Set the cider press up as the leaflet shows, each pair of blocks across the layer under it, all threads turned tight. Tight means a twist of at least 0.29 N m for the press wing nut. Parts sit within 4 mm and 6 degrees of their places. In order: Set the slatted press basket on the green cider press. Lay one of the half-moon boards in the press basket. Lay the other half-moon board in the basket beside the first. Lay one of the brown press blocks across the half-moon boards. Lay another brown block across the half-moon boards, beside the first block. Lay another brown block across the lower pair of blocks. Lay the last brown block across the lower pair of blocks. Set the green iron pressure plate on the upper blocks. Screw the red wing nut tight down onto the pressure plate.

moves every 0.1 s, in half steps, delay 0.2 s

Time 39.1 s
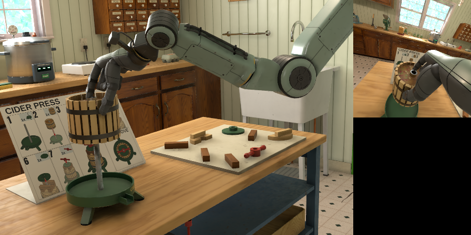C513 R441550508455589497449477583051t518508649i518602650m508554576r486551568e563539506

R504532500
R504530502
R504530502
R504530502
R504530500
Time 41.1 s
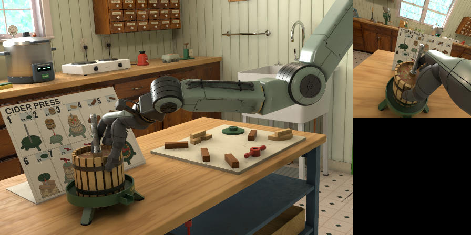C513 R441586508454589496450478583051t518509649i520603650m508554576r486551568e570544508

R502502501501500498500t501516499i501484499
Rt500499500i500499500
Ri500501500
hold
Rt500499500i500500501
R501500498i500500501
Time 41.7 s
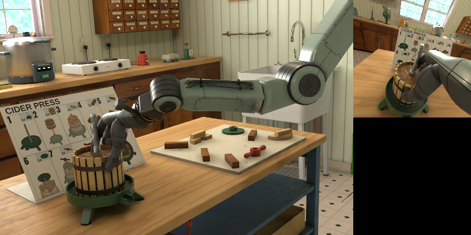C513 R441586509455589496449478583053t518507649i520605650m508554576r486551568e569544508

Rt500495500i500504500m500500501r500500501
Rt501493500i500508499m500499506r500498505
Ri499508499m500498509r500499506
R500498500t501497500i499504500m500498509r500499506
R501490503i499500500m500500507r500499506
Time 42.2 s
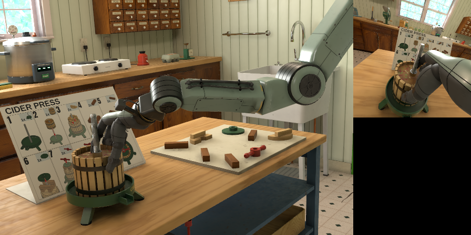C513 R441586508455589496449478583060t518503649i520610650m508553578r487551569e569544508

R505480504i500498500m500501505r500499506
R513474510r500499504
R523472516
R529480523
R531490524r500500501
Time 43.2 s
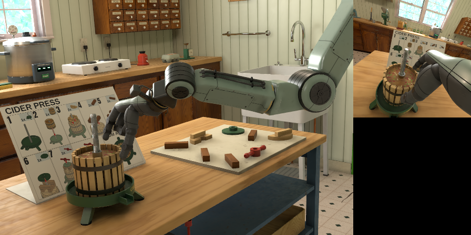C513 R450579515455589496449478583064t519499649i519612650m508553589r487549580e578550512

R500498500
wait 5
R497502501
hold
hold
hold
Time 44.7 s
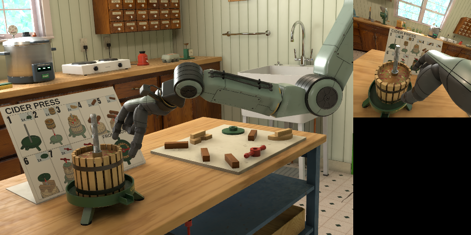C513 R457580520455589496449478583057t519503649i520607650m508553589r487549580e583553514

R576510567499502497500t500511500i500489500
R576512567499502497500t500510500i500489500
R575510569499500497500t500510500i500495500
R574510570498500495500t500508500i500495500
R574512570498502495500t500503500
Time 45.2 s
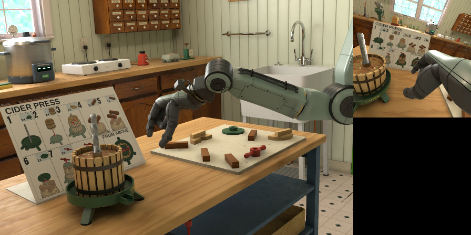C513 R478582538457590494449481584033t519519649i520590650m508553589r487549580e602561521

R575512569t501498500i499500500
R575512569499502497500t501505499i501494499m500500499r500500499
R575510569498500495500t500501500i500499500m500500501r500499500
R575510569498500495500t500504500i500497500m500500501r500500499
R574512570t500509499i500492499m500500498r500500497
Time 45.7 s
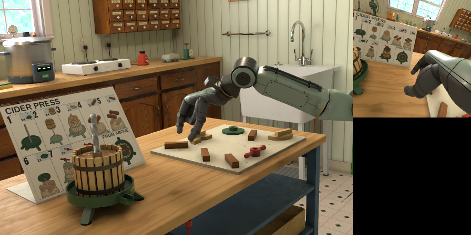C513 R499585557460591493449484585024t520526648i520585649m508553589r487549580e621565524

R574512570500502496500t499500500i500501500m500500501r500501500
R575510569498502495500t500498500m500500501r500500501
R575510569i499505501
R574512570500502496500
R574512570500502496500t500499500
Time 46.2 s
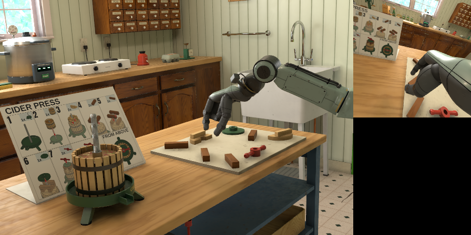C513 R521588576463592490449488585022t519528648i520585650m508552590r487549579e633565521

R575512569498502495500
R575510569
R574510570500502496500
R574512570498502495500
R574512570498500495500
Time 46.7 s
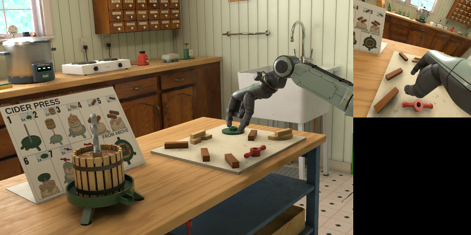C513 R542591595466593489449491586024t520526648i519586650m508552590r487548580e636565516

R574510570500500496500
R575510569500502496500
R575512569498502495500
R574512570498502495500
R574510570498500495500
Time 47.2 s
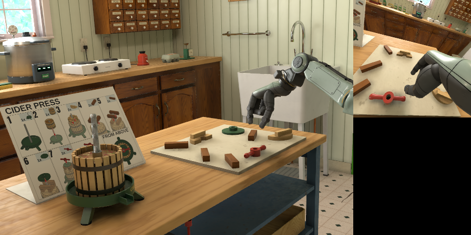C513 R564594615469594487449495586024t520526648i519586650m508552590r487548580e631565520

R575512569498500495500
R575512569
R572512567500502496500
R569514564500502496500
R558516553
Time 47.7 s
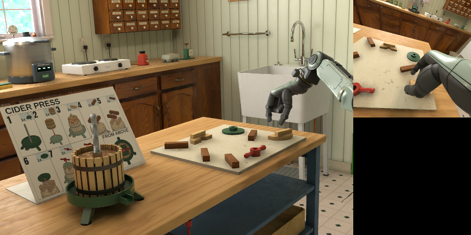C513 R585597633471595485450498586024t520526648i519586650m508552590r487548580e629565533

R546516541499500497500
R530514528
R517514516
R506510507
R502504501
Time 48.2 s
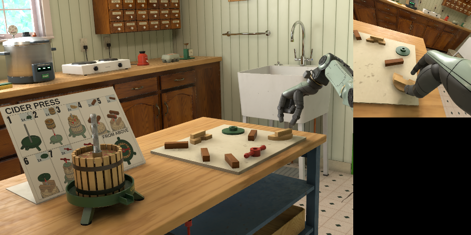C513 R598602645473595484450500586024t520526648i519586650m508552590r487548580e631563545

hold
hold
R498502499
hold
R500500500
hold
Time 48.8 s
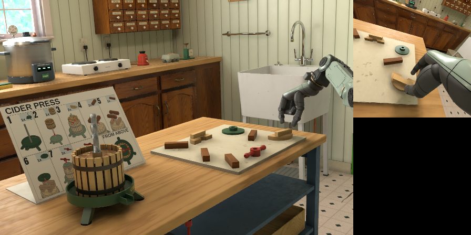C513 R598603646473595485450500586024t520526648i519586650m508552590r487548580e631563546

R500500500t500501500i500497500
R500512500501500498500t500505500i501494500
R498522499t500508500i501491500
R498528499t500511500i501489500
R498528499t500510500i501489500
R498522499t500510500i501494500
R498518499t500502500i501495500
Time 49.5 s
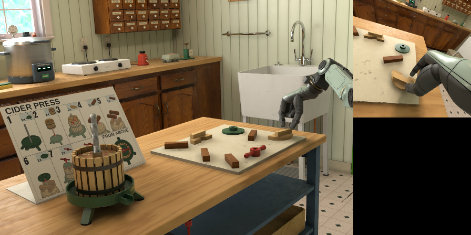C513 R598607646474595485450500586012t520534648i521578650m508552590r487548580e631563545

Ri501496499
R500504500t500504498i501491497m500500497r500500498
Rt501509497i502488496m500499496r500500496
Rt501511496
Rt501512497i502489497m500500496r500500496
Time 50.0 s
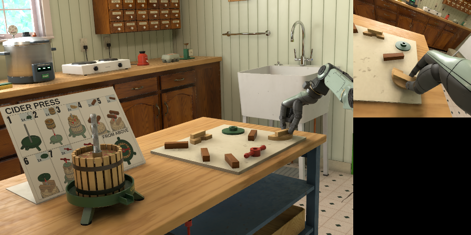C513 R598611646474595485450500586005t520538649i522571650m508553589r487548579e630563545

Rm500500496r500500497
Rm500500496r500500497
Rm500500496r500501497
hold
Rt502511497m500500496r500501497
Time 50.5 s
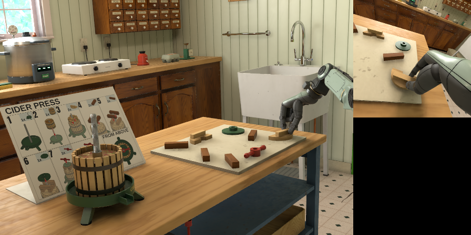C513 R598611646474595485450500587004t519539648i522570650m508552583r487549573e630563545

R500496500
R495482496m500501497r500501497
R489464491
R474454474498498499500
R458454456m500501498r500501499
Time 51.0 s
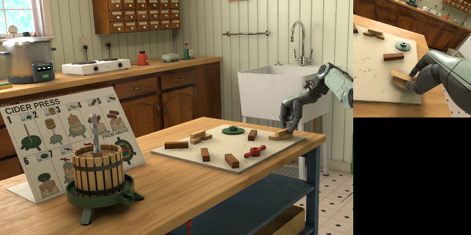C513 R598609645474595485450500587004t520539648i522571650m508552578r487550569e630563544

R440460442500498500500
R428466433500496500500
R426472428500494500500
R426476428
R424478427499496502500
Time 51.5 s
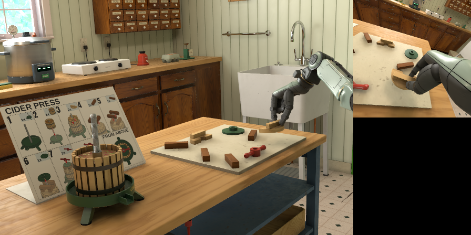C513 R584598633475596484448500586005t520539648i522571650m508554575r486551567e628564535

R424478427498494504500
R424480427
R426480428497496501500
R426478428497494501500
R424480427499494502500
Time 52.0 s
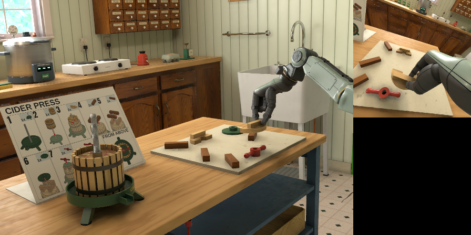C513 R563592613475596484445500583005t520539648i522571650m508554575r486551567e630565524

R424480427499494502500
R424478429499494502500
R424478429
R424480427499496502500
R424480427499494502500t503511497
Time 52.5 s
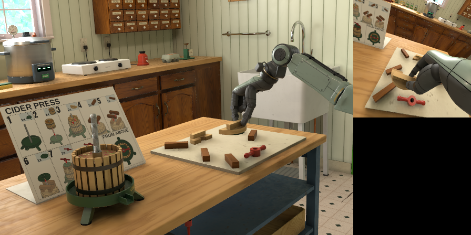C513 R542586592476596482441500581005t520539648i522571650m508554575r486551567e631565522

R426480428497494501500
R424478427497494501500
R424480427500494500500
R424478429500494500500
R424478429499494502500
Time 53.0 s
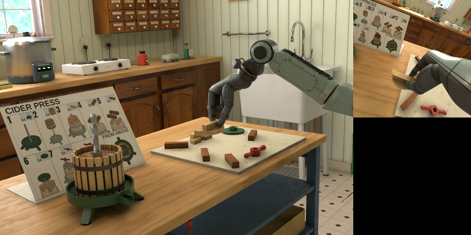C513 R521580572477595481437500578005t520539648i522570650m508554575r486551567e624565526

R426478428499494502500
R426478428
R426480428497496501500
R424480427497494501500
R424478427499494502500
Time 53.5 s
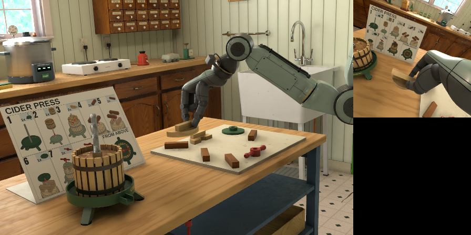C513 R500575552478596481434500575005t521539648i522570650m508554575r486551567e609563527

R426478428500494500500
R426478428
R424478427499496502500
R422480428499496502500
R423484431499496502500
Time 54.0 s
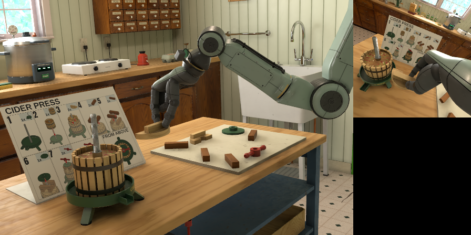C513 R478569532479596479431501572005t521539648i522570650m508554575r486551567e590557524

R423492435499496502500
R421500445499496502500
R430512464
R444524483499498502500
R465526500499498502500
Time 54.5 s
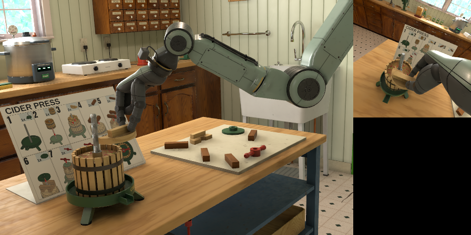C513 R456566514480595478428501569005t521539648i522571650m508554575r486551567e571546517

R483522510
R493512510
R498504506
R499502502
hold
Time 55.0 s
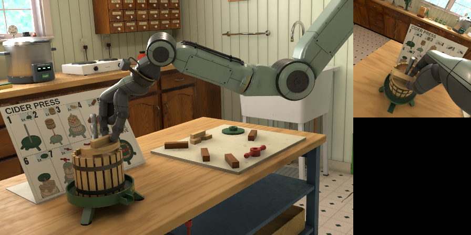C513 R447572513480595477427501568005t521539648i522570650m508554575r486551567e566542516

hold
hold
R498508504501500503500
R496516505502502505500
R498522506502502505500
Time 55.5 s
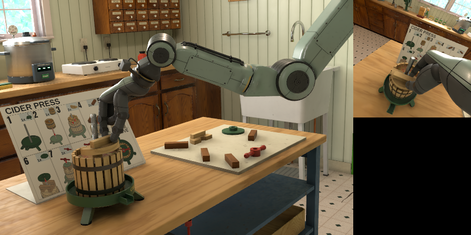C513 R447572513479595478427500568005t521539648i522570650m508554575r486551567e566542516

R499522502
R502520501
R500514500
hold
hold
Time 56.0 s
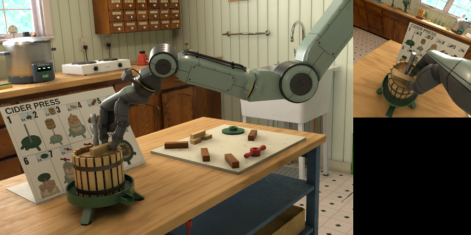C513 R446578514477595479428497569005t521539648i522571650m508554575r486551567e568544517

hold
Rt501506498i500495498
Rt500501500i500499500
R500498500t500499500i500501500
hold
Rt500499500i500501500
R500498500t500499500
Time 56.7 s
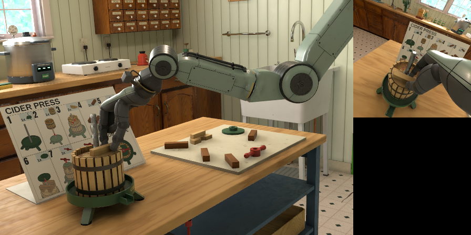C513 R446578514477595479428497569007t520537649i522572651m508554575r486551567e568544517

R502488501t500495500i499505500m500500501r500500501
R504478502t500494500i499507500m500500502r500498506
R508472508t500496500i499506499m500498509r500499506
R510472513t499499500m500499506r500499506
R513482514t499501500m500499509r500499506
R513492514m500500506r500499506
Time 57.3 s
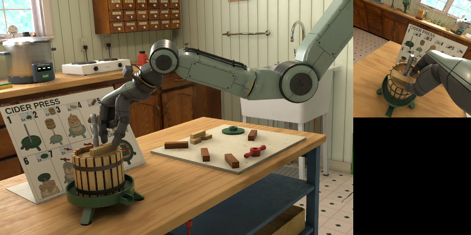C513 R447574514476595479428497569016t520531649i521579650m508553578r487550572e568544517

R509498510m500500506r500499504
hold
R500500500
Rr500500501
hold
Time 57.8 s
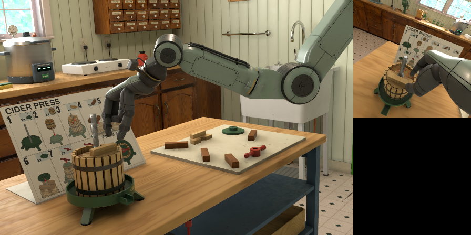C513 R450572517476595479428497569015t519532649i521580650m508552589r487549579e570545518

hold
R513504525t500496500i499504500
R525510554t500494500i499506500
R534514575497500501500i499506500
R536514585
R540518591
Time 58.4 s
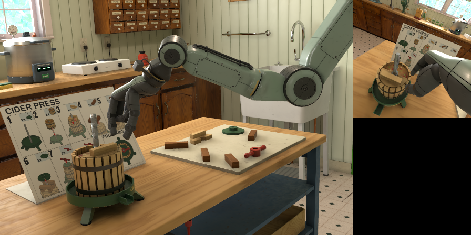C513 R453573525476595479428497569021t519528649i520584650m508553589r487549580e573547521

R543520594
R543520594
R541518593498500499500
R543518594
R543518594499500502500
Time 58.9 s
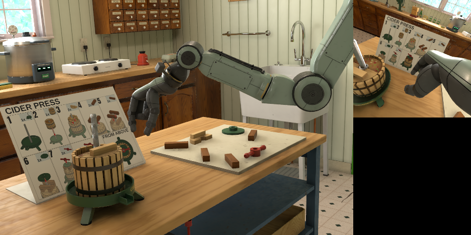C513 R465578550476594478427498569024t519526649i520586650m508553589r487549580e583553530

R543518594499500502500
R543520594
R541520593500498500500
R543518594
R542518596498500499500
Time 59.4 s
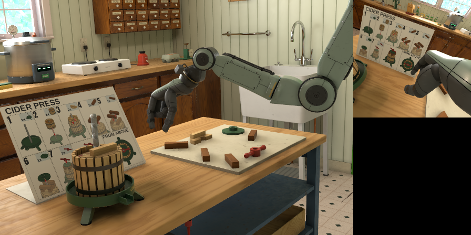C513 R477583576475594476427498568024t519526649i520586650m508553589r487549580e591556539

R543518594
R543518594
R541518593500500500500
R541518593
R543518594499500502500
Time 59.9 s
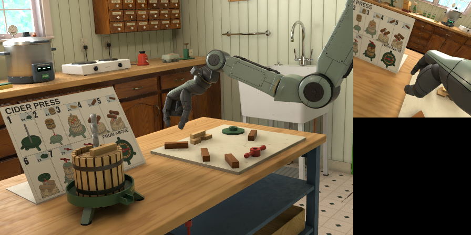C513 R489588602476594475426499568024t519526649i520586650m508553589r487549580e595556548

R543518594
R543518594500500500500
R541518593
R541520593500500500500
R540520591
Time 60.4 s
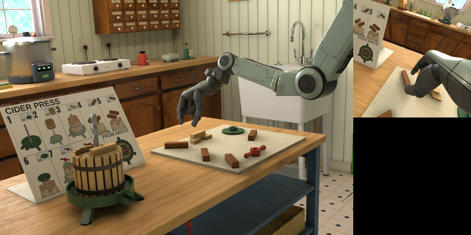C513 R501594629475593473426500567024t519526649i520586650m508553589r487549580e597552560

R540520586500500500500
R535520571
R526518557
R515518537
R509516521
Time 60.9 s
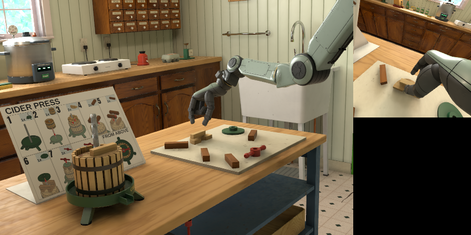C513 R512600651475593472426500567024t519526649i520586650m508553589r487549580e597544576

R506512507
hold
R500500500
hold
hold
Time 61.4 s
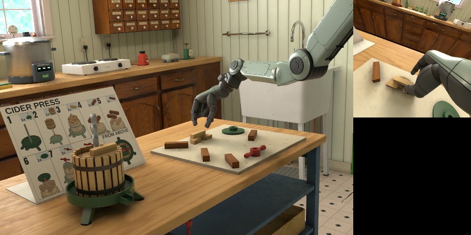C513 R514603655475593473426500567024t519526649i520586650m508553589r487549580e597541580

hold
R501512498t500504500i500497500
R501524498t500508500i500494500
R498528499t500511500i501491500
R498526499t500512500i501489500
R500522500t500510500i501489500
R501518498t500501500i500498500
